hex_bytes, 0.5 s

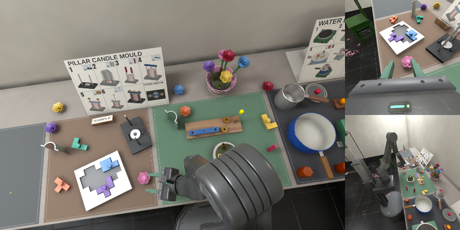R -121 872 56, -78 62 9, 12 1 99, 46. Base. Camera 1775, -4 93 36, 100 4 0

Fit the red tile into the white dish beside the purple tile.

47B9343F54DD7C0A7E94C800800800
